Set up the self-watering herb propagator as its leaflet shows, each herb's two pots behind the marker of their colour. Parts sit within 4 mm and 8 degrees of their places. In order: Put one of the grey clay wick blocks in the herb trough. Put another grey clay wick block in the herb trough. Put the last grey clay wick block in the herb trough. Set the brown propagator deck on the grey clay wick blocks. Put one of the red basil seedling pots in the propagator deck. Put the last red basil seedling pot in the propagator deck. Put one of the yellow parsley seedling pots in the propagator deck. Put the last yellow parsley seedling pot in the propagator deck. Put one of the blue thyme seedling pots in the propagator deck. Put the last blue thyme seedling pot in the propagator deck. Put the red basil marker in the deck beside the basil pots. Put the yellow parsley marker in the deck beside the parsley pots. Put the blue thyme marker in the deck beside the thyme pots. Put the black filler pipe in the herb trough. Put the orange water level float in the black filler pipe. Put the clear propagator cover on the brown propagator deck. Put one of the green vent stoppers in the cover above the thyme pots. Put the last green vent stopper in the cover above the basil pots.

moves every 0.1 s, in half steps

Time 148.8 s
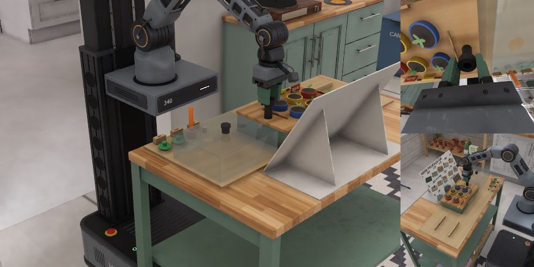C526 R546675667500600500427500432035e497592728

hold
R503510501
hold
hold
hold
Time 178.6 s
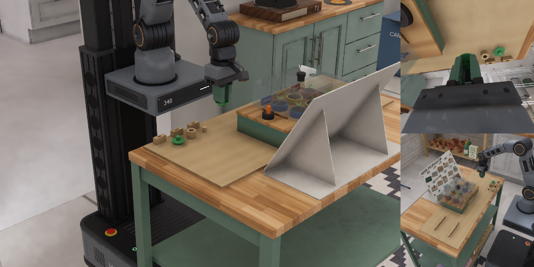C526 R512673666499600500427499432014e479581734

R601470536
R600470534
R600470534
R603470535
R603472535
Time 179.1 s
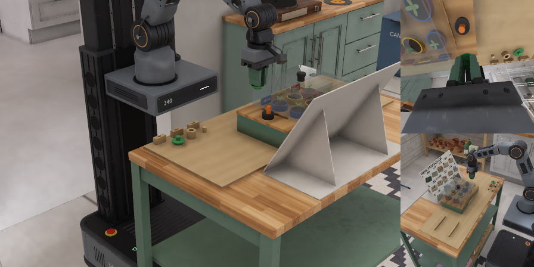C526 R538664675499600500427500432014e489584736

R598480535
R590488531
R576500525
R558512521
R534518512
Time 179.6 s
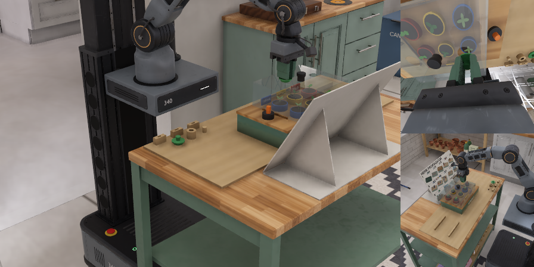C526 R561662682499600501427500432014e500590736

R516518505
hold
R503506501
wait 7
R502504499
hold
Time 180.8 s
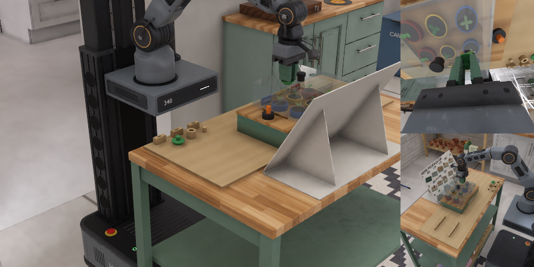C526 R561664682500600500427500432014e501591735

hold
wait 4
R503506501
R503510501
R503512501
R503510501
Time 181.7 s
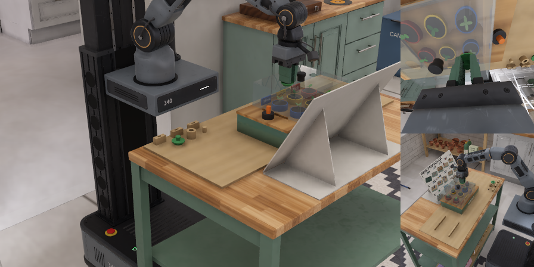C526 R561665682500600500427500432014e502591735

R502512499
R502514499
R503514501
hold
R503506501
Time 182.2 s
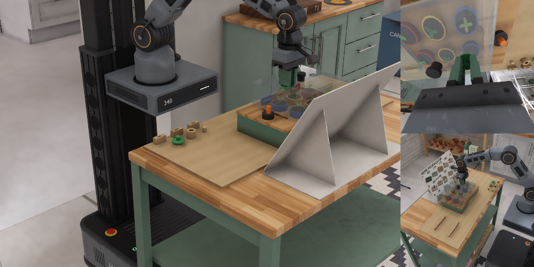C526 R561668682500600500427500432014e502592735

hold
hold
R503504501500500500511
hold
hold
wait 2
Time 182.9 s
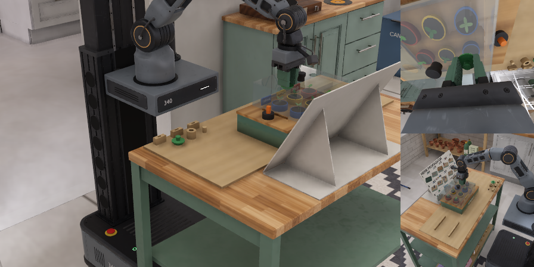C526 R561668682500600501427500432025e502592735

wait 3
R503492501
R503480501
R501470502
R496468499
R479478494
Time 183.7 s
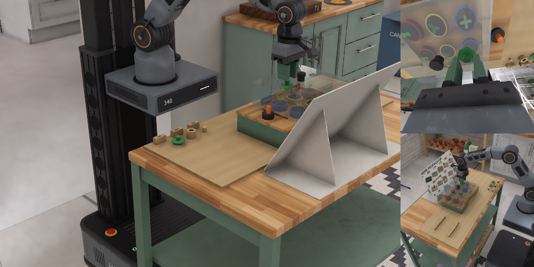C526 R561662682500600500427500432025e500590736

R458496489500500500506
R435514482
R417526479
R408534476
R405538475
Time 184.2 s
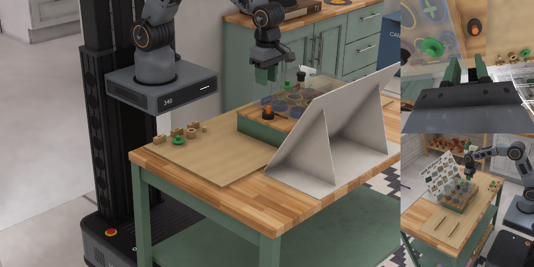C526 R542665677501600500427501432031e490584737

R407542474
R405542475
R405542475
R407542474
R407544474
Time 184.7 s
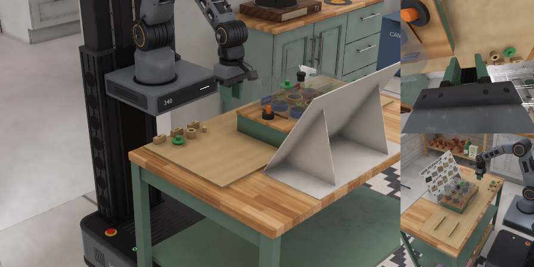C526 R516676670501600501427501432031e481581735

R408544476
R408544476
R408546476
R414546476
R423546479
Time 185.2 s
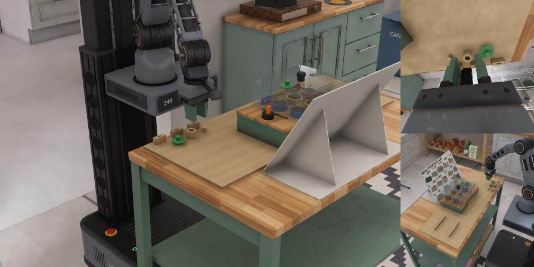C526 R493686664501600500427501432031e474583729

R437542483
R454538488
R475530494
R489522497
R498512501
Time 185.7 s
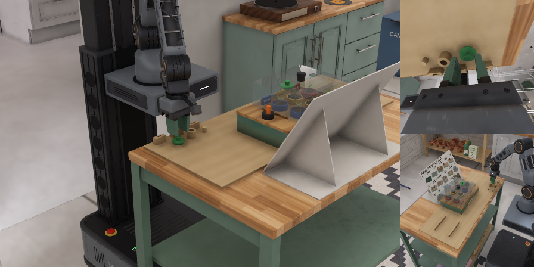C526 R479696660500600500427501432031e470586723

hold
hold
hold
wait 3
R503510501
R503518501
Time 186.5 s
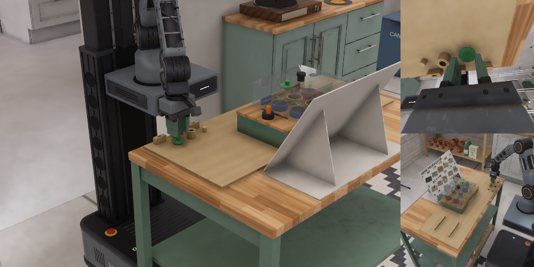C526 R479697660500600500427500432031e470586722

R503524501
R503522501500502500469
R503518501
R503512501
R503506503
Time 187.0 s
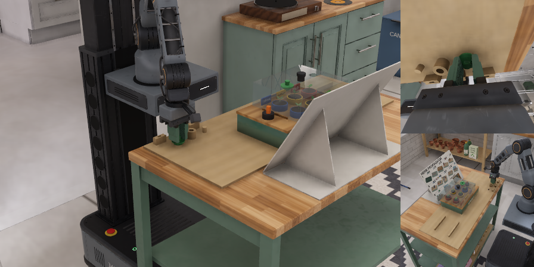C526 R479702660500600500426500432016e471588719

R503504503
hold
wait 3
R503492501
R503474503
R508448506
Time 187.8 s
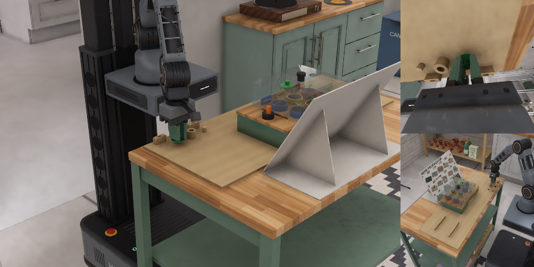C526 R479699660500600500426500432014e471587721

R518430509
R535420516
R552418523
R572426531
R584438537
